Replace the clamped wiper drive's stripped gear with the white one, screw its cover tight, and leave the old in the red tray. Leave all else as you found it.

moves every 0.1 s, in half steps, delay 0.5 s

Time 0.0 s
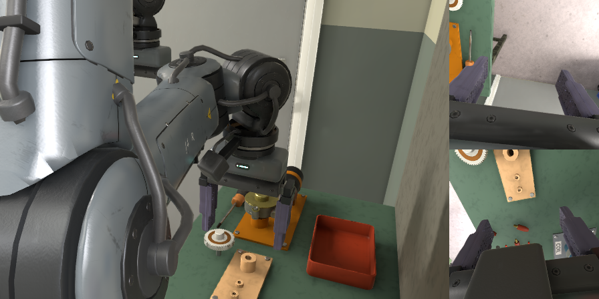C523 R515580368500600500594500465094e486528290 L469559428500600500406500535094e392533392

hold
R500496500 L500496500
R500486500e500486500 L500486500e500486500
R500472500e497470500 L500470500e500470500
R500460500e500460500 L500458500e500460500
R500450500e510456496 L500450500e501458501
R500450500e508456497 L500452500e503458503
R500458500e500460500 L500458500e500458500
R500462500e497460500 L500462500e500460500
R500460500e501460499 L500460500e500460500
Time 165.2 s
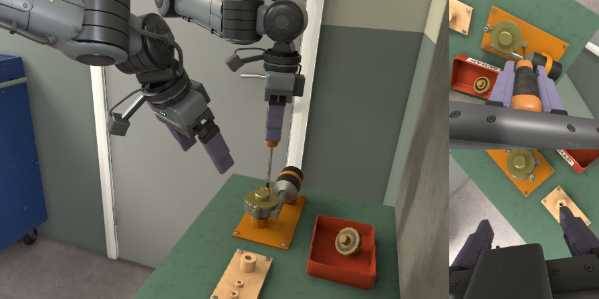C523 R501565402540586532562500421094e413485332 L531567432499600500520501598028e477507500

L499504499500598500500
L499504499500600500500
L499504499500600500500
L499504501499600499500
L499504499499600499500
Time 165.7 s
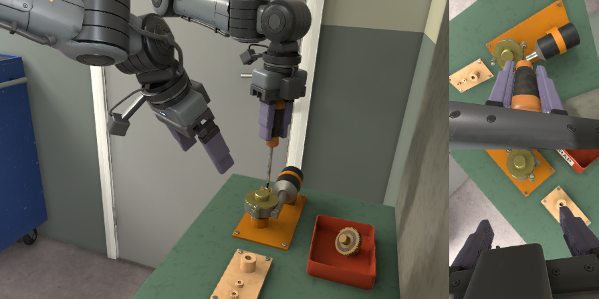C523 R501565402540586532562500421094e413485332 L532567433499600500591501542028e475507502

L499504499500598500500
L499504499500600500500
L500504500499594501500
L499504499500560500500
hold
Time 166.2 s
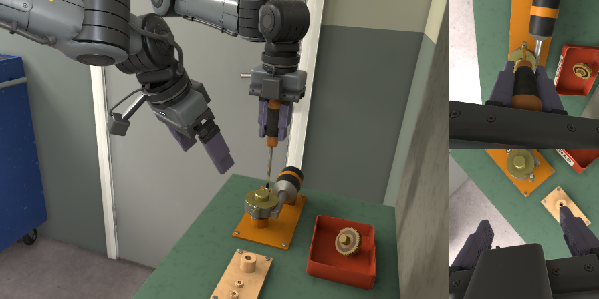C523 R501565402540586532562500421094e413485332 L531567432500600501587500451028e475507502

L499504501
hold
L499504501499510501500
L499504499500548500500
L499504499500588500500
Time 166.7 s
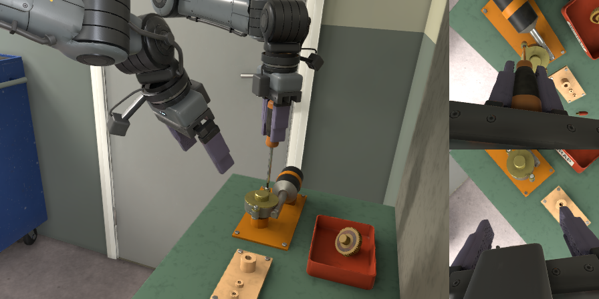C523 R501565402540586532562500421094e413485332 L531567432501600502534501406028e476507500

L500504500500606500500
L499504499499610499500
L499504499499610499500e513500496
L499504499500604500500
L499504499500568500500
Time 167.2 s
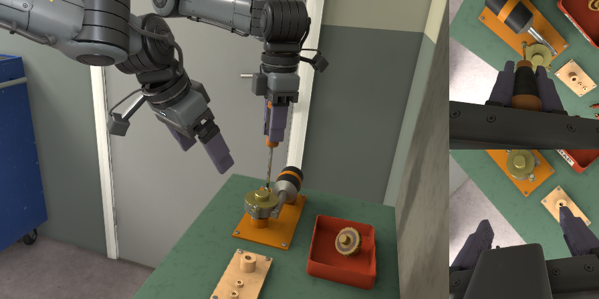C523 R501565402540586532562500421094e413485332 L532567432501600501511501401028e476507499

hold
L499504501
L499504501499508499500
hold
hold
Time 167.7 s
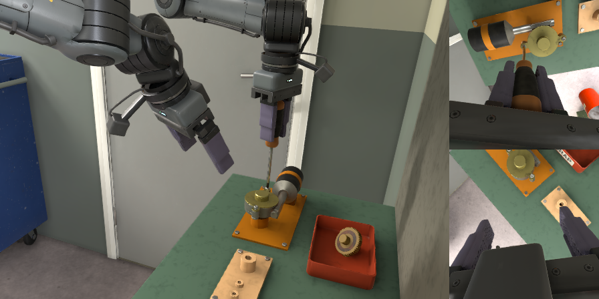C523 R501565402540586532562500421094e413486332 L531567432501600500428501431028e479507495

L500496500500504500500
L499488499500500500500
L497474489500492500500
L494462477499484501500
L485476463500474500500
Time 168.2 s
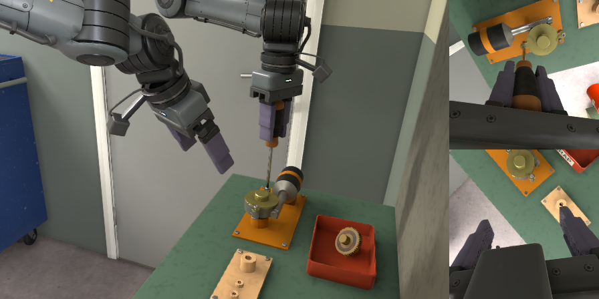C523 R501565402540586532562500421094e413485332 L531567432501600500425501434028e479507495

L482490458501468501500
L484496451500464500500
L483498448499464499500
L484498454500466500500
L484500459500470500500
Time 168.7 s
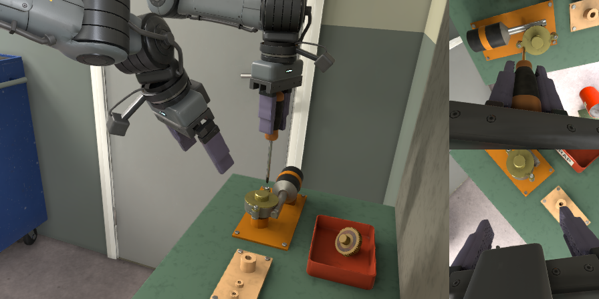C523 R500565402540586532562500421094e413485332 L529562427501600500434500425028e475506490

L490504470500480500500
L495506485500482500500
L498504493499450499500
L499504499499414499500
L499502501499400501500
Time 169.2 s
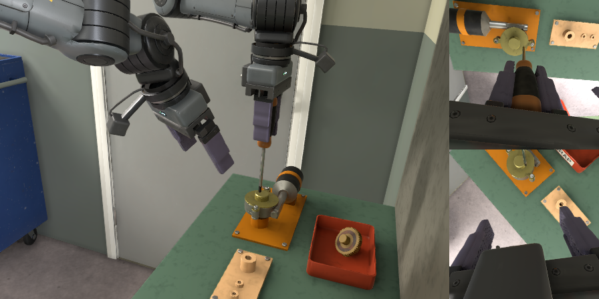C523 R501565402540586532562500421094e413485332 L525561416501600500459501409028e479506488

L500500500499396501500
L500500500500396500500
L500502500501396499500
L500502500500396500500
L500500500500396500500
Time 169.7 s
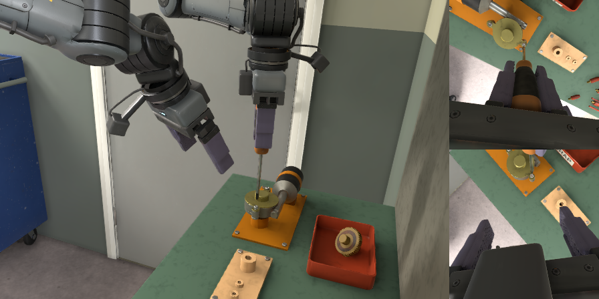C523 R500565402540586532562500421094e413485332 L524563412501600501509500400028e481506488

L500500500500398500500
L500500500500398500500
L500502500500396500500
L500502500500396500500
L500502500500396500500
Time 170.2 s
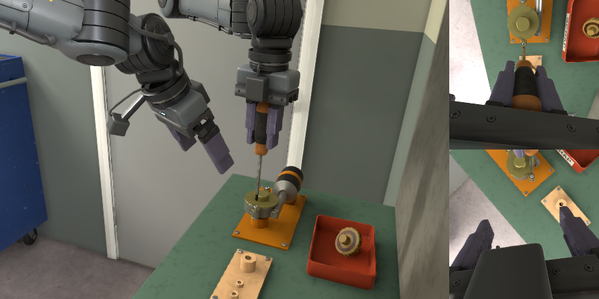C523 R501565402540586532562500421094e413485332 L524563412500600501593501464028e480506491

L500500500500396500500
L500500500500396500500
L500502500500396500500
L500502500500398500500
L501500499500398500500
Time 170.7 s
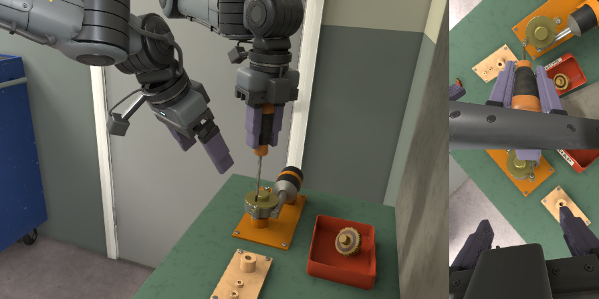C523 R500565402540586532562500421094e413485332 L524563412499600500586501551028e481506491

L501500499500396500500e511494474
L499500499500396500500
L500502500501396501500
L501502501501396501500
L500500500500396500500e503498491
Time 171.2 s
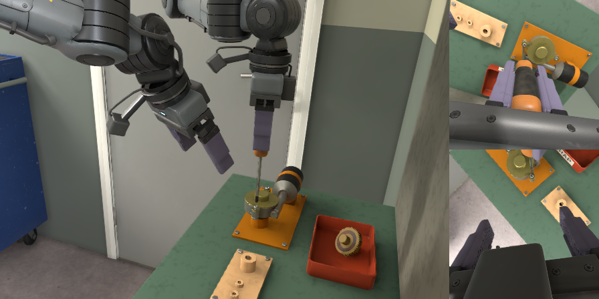C523 R500565402540586532562500421094e413485332 L524564412499600499493501600028e483506488

L499500499501396499500e500502500
L500502500500396500500e499500501
L501500499499396499500e497502500
L500502500500396500500e500500500
L501502501500396500500e503500500
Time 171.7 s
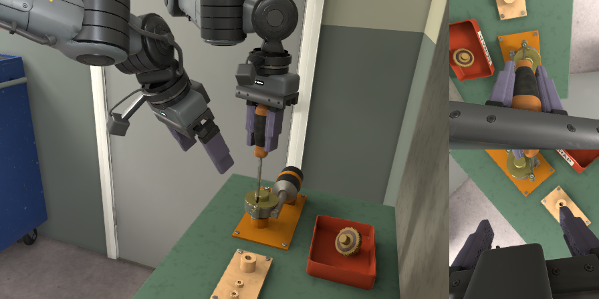C523 R501565401540586532562500421094e413485332 L524564412500600499412500547028e484504482

L501500501500396500500e503500497
L500500500500404500500e503498494
L500500500500440500500
L500500500500480500500
hold
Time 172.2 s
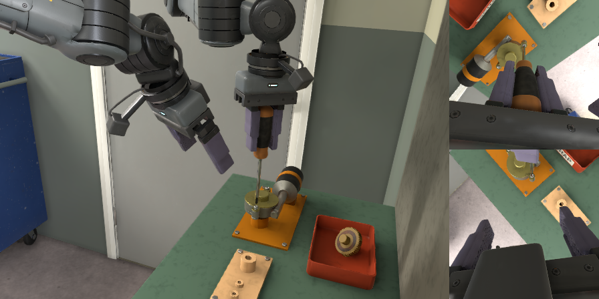C523 R501565402540586532562500421094e413485332 L524565412501600500413501451028e484504482

L500500500500500500500
hold
L500504500
L499508499
L499510499
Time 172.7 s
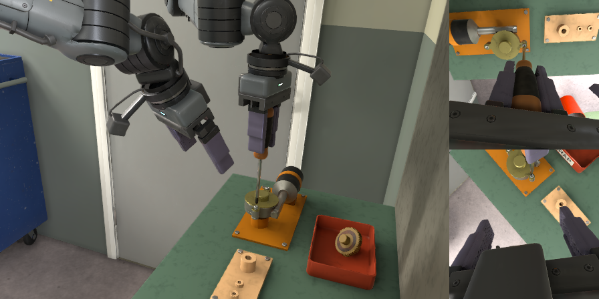C523 R501565402540586532562500421094e413485332 L524565412501600500444500417028e485504481

L501510499500506500500
L501506499500544500500
L500506500499586499500
L499506501499602499500
L500506500499606499500
L499506499499606499500
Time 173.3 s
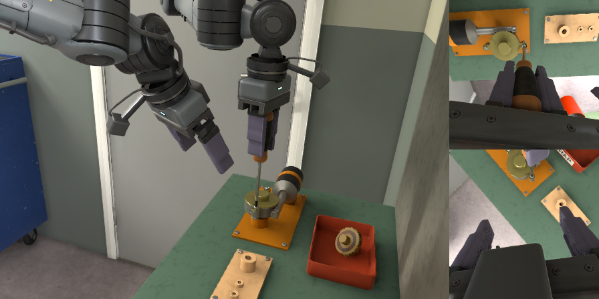C523 R500565402540586532562500421094e413485332 L524566412501600500444501417028e483504480

L499506499499606499500
L499506499499606499500
L500506500499606499500
L500506500497606497500
L499506499496606499500
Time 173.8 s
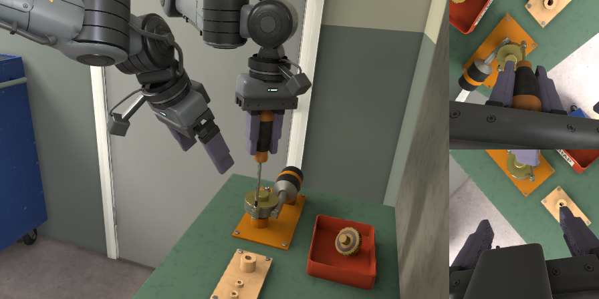C523 R501565402540586532562500421094e413485332 L524566412499600500400499495028e482505486

L499506499499606499500
L500506497499606499500
L501504499497606500500
L499504499497606500500
L499504499497606500500
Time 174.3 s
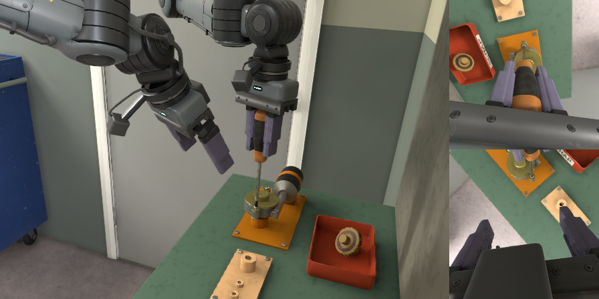C523 R501565402540586532562500421094e413485332 L524566412499600500434499575028e481506490

L499504499497606500500
L499504499497606500500
L499504499499606499500
L500504497499606499500
L500504497499606501500e515498484
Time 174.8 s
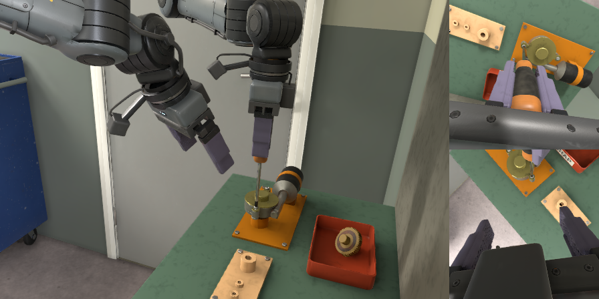C523 R501565402540586532562500421094e413485332 L524567412499600501528500596028e480506491

L499504499499606501500
L497504500499606499500
L497504500499606499500
L499504499499606501500
L499504499500606500500
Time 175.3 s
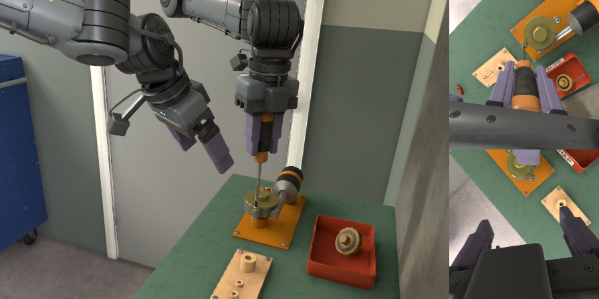C523 R501565402540586532562500421094e413485332 L524567412499600501596500527028e482506490

L499504499500606500500
L499504501499606501500e521496501
L499504501499604501500e507500510
L497504500499606499500e503502511
L500504500500606500500e503502503
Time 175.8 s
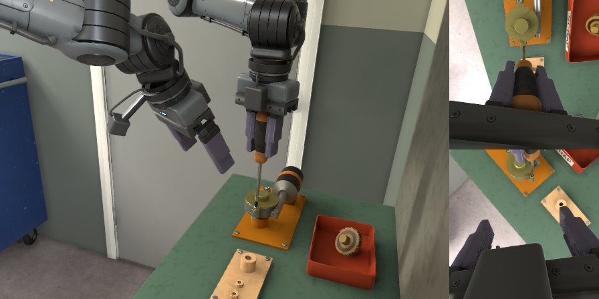C523 R501565402540586532562500421094e413485332 L524567412500600501574501433028e486505485

L500504500500604500500e507500504
L500504500500606500500e506500508
L500504500500606500500e504500510
L500504500497606500500e504502510
L501504501497606500500e506500508
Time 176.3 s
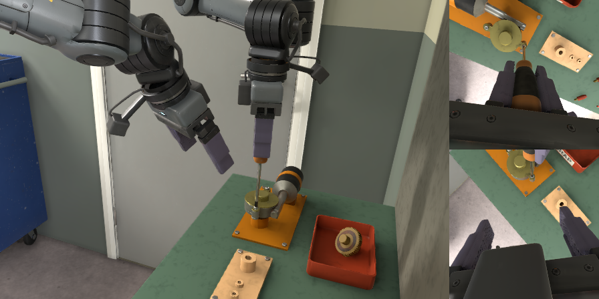C523 R501565402540586532562500421094e413486332 L524567412501600501474501404028e490504484

L500504500499598499500e513498507
L500504500499560499500
L500504500499522499500
hold
hold
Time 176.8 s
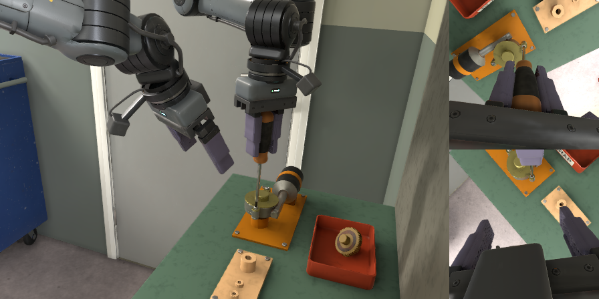C523 R501565402540586532562500421094e413485332 L524567412500600500408500461028e490504484

L501494499
L501488499499492499500e479504502
L503490500497452500500
L500496503500412500500
L501498501500396500500
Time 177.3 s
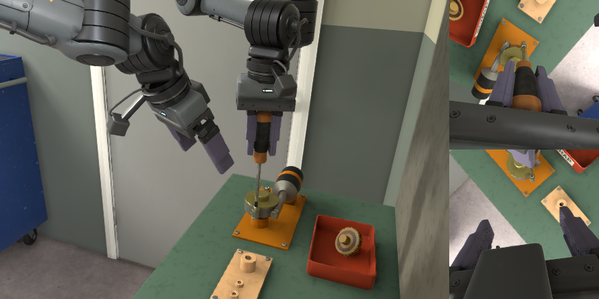C523 R501565402540586532562500421094e413485332 L524567412500600500400500498028e491504483

L499500499500392500500
L500500500500392500500
L500500500501392499500
L500500500501392499500
L500498500499392499500
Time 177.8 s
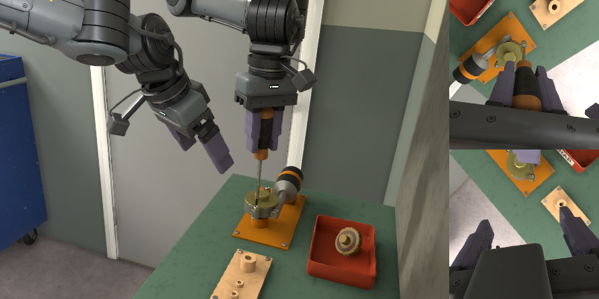C523 R500565402540586532562500421094e413485332 L524565412500600499417500445028e485505486

L499500501499392499500
L500500503500392500500
L500500500500392500500
L501500499500394500500
L500500500500394500500
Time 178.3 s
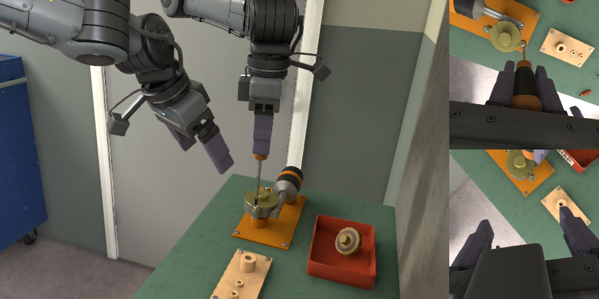C523 R501565402540586532562500421094e413485332 L524565412501600500507500400028e482506490

L500498500500392500500
L500498500500392500500
L501500499500392500500
L500500500500392500500
L500500500500392500500
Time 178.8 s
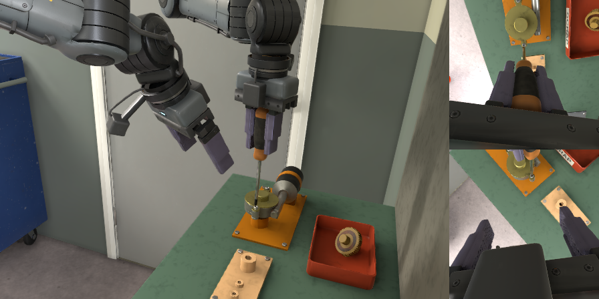C523 R500565402540586532562500421094e413485332 L524565412500600501584500446028e481506491

L500500500500392500500
L500500500500392500500
L499500499500392500500e508496477
L500498497500392500500
L501498499500392500500
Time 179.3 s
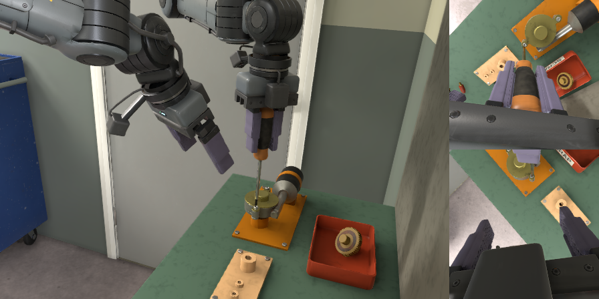C523 R501565402540586532562500421094e413485332 L524565412499600500589501546028e481506491

L501500501501392501500
L500500500500392500500
L501500499500392500500e501496484
L500500500500394500500e503498494
L500500503500392500500e503500500
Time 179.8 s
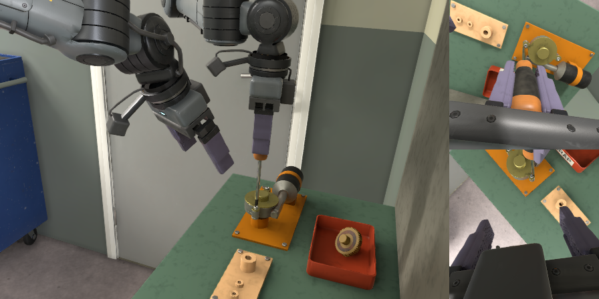C523 R501565401540586532562500421094e413485332 L524565412499600499504501600028e482505486

L500500500500392500500e500500503
L500500500500400500500e501500504
L500500500500438500500
L500500500500478500500
hold
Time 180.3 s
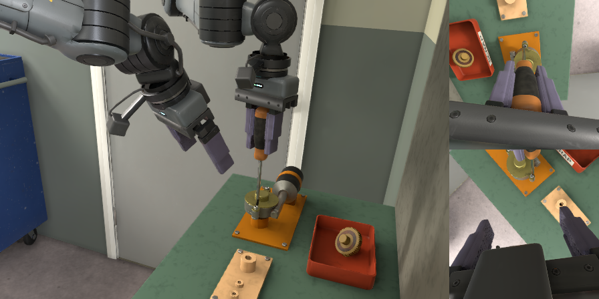C523 R501565402540586532562500421094e413485332 L524565412500600499411501545028e483504481

hold
L500502503
L500504503
L499508501
L499512501500506500500
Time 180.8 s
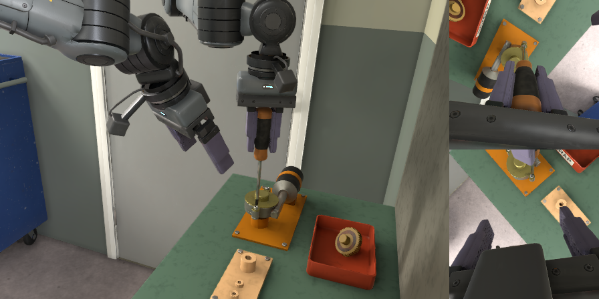C523 R501565402540586532562500421094e413485332 L524565412501600499400501498028e483504481

L499508499500546500500
L500504500500588500500
L499504501500606500500
L499504501500610500500
L500504500500610500500
L499504499500610497500
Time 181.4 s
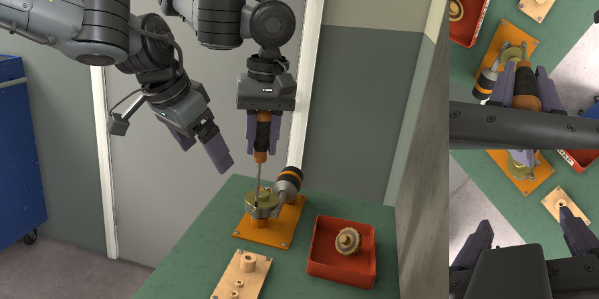C523 R501565402540586532562500421094e413485332 L524567412501600500400501505028e482504482

L499504499500612497500
L499504499499610499500
L499504499499610499500
L499504499499610499500
L500504497500610500500
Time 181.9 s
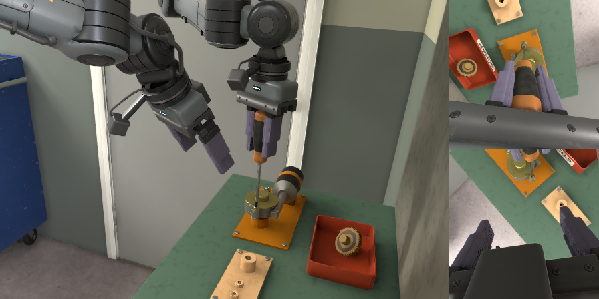C523 R501565402540586532562500421094e413485332 L524567412499600499450500587028e481506488

L500504497500610500500
L499504499497612500500
L499504499497610500500
L499504499500610500500
L499504499500610500500
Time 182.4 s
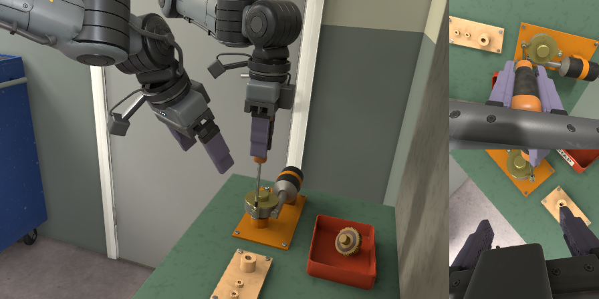C523 R501565402540586532562500421094e413485332 L524567413499600500541500591028e480506491

L499504499499612501500
L499504499499612501500
L499504499500610500500
L497504500499610499500
L497504500499610499500
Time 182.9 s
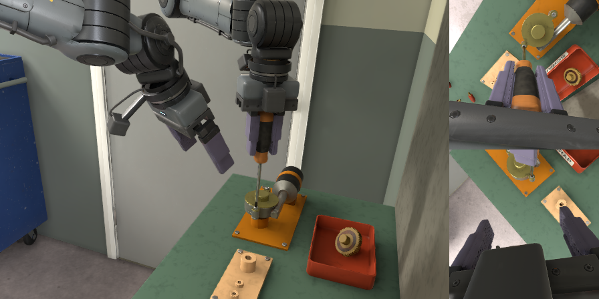C523 R501565402540586532562500421094e413485332 L524567412499600501599500510028e481506491

L499504499500610500500
L500504500500610500500
L500504500500612500500
L500504500500610500500e525494494
L500502500500610500500e514498503
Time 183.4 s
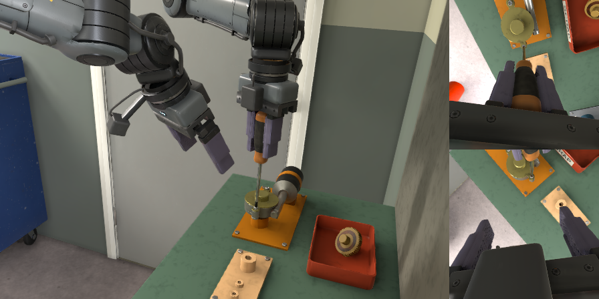C523 R501565402540586532562500421094e413485332 L524567412500600501559501419028e484505488

L499502501499610499500e511500505
L500502500500610500500e510500504
L500502500500610500500e504500504
L500502500499604499500e509500506
L500502500500564500500
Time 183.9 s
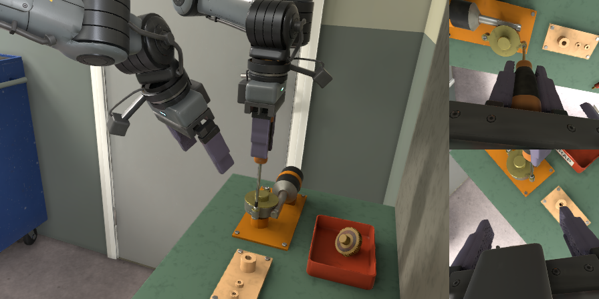C523 R501565401540586532562500421094e413485332 L524567412501600500450501413028e490504484

hold
hold
L501502501499500499500
hold
hold
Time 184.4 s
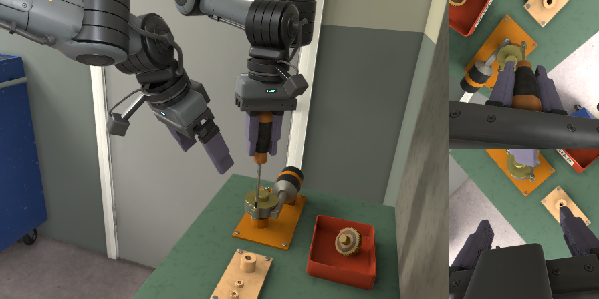C523 R501565402540586532562500421094e413485332 L524567412500600499400500494028e491504484

L500494500
L500488500499492499500e477504500
L501490499500454500500e470506508
L500496500500412500500e475506515
L500498500500394500500
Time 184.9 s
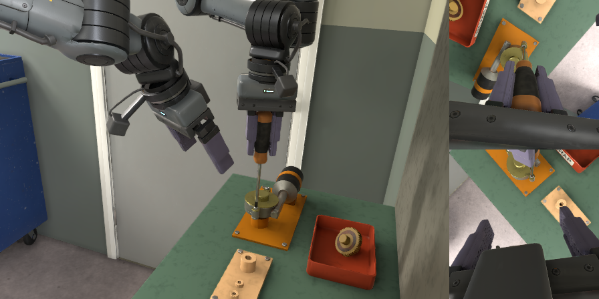C523 R501565402540586532562500421094e413485332 L524567412500600500400500498028e491504484

L501500501500392500500
L500500500499392499500
L500498500500392497500
L499500501500392500500
L500500500500392500500
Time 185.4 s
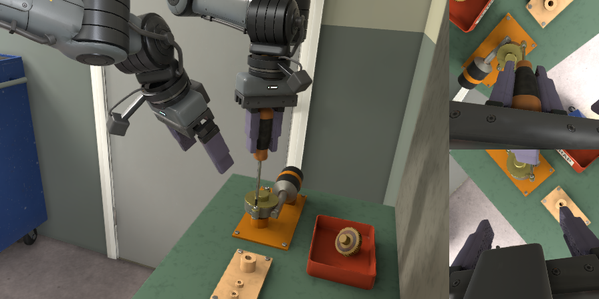C523 R500565402540586532562500421094e413485332 L524565412500600500407500463028e486504485

L500500500500392500500
L500500500500394500500
L499500501500394500500
L500498500500392500500
L500498500500392500500
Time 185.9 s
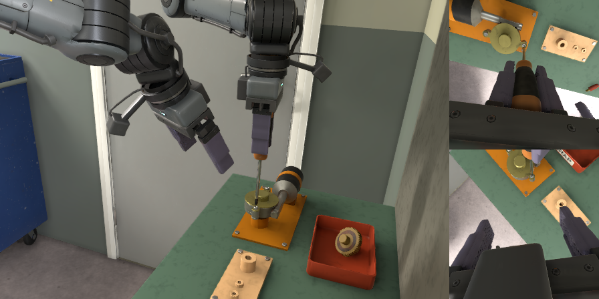C523 R501565402540586532562500421094e413485332 L524565412501600500496500400028e482506490

L500500500500392500500
L500500500500392500500
L500500500500392500500
L500500500500392500500
L500498500500392500500
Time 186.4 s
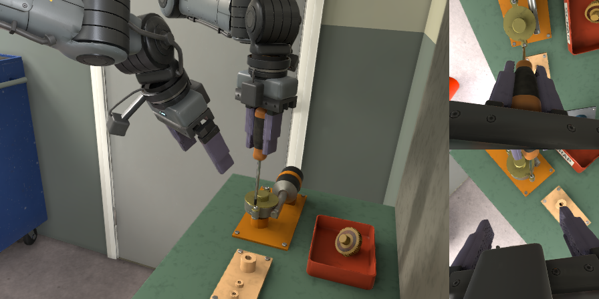C523 R500565402540586532562500421094e413485332 L524565412500600501584500446028e480506491

L500498500500394500500
L500500500501394501500
L499500499501392501500e508496477
L500500497500392500500
L501500499501392499500
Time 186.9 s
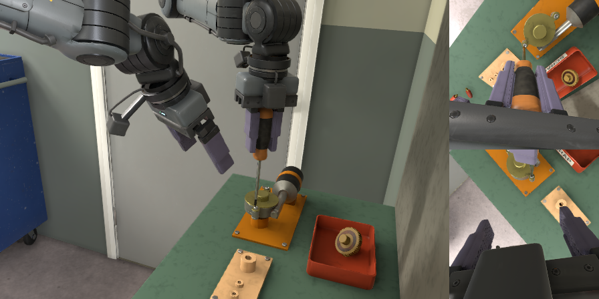C523 R500565402540586532562500421094e413485332 L524565412499600500589501546028e481506491

L501500501501392499500
L501498501500392500500
L500498500500392500500
L500500500500392500500e500498489
L500500500500392500500e500502503
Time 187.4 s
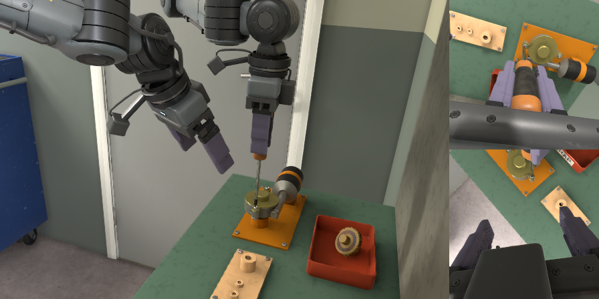C523 R501565401540586532562500421094e413485332 L524565412499600499505501600028e483505485

L500500503500392500500e500502506
L501500499500400500500e500502503
L500500500500438500500
L500500500500478500500
L500500500
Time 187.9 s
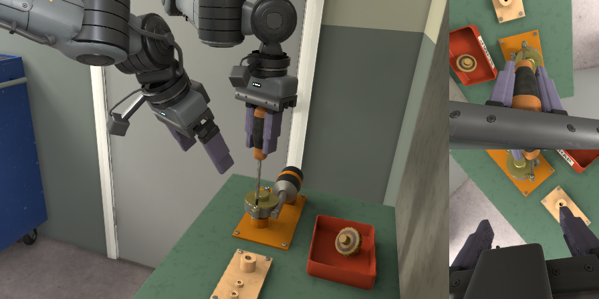C523 R500565401540586532562500421094e413485332 L524565412500600499416501554028e483504482

hold
hold
hold
L500508500
L500516500500508500500
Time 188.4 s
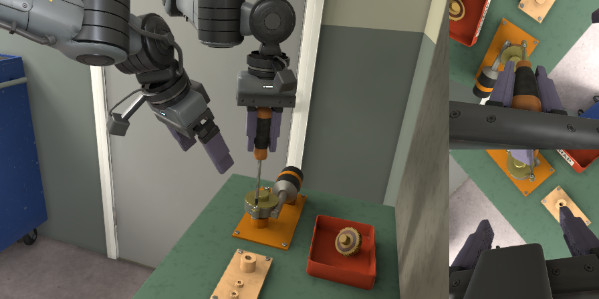C523 R501565402540586532562500421094e413485332 L524565412501600499400501498028e483504482

L499512499500546500500
L500504500500588500500
L500504500500606500500
L497504500500610497500
L499504499499610499500
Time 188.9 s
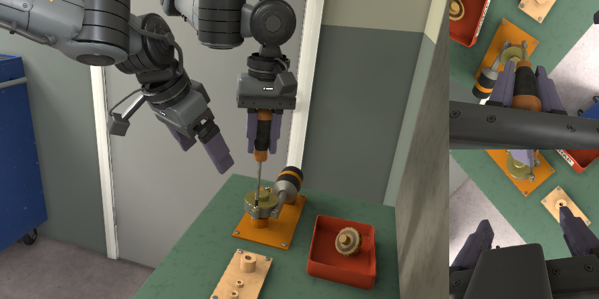C523 R501565402540586532562500421094e413485332 L524567412500600499400500500028e481504481

L500504500499610499500
L499504499500610497500
L499504499499610499500
L500504497499610499500
L500504497499610499500
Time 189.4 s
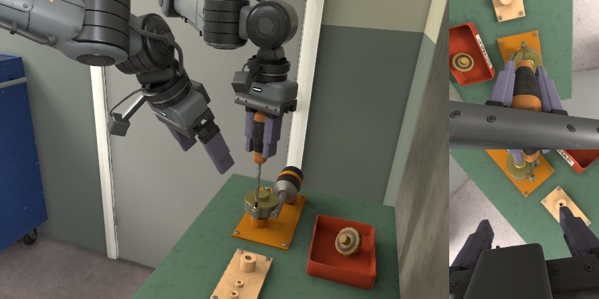C523 R501565402540586532562500421094e413485332 L524567412499600499442500581028e480505487

L500504497497610500500
L499504499499610499500
L497504497499612499500
L500504497499612501500
L500504497499610501500
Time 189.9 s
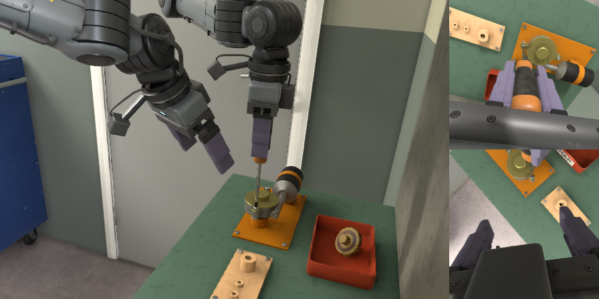C523 R501565402540586532562500421094e413485332 L524567413499600501541500591028e480506491

L499504499497610500500
L497504497497610500500
L497504497499610499500
L497504497500610500500
L499504499499610501500
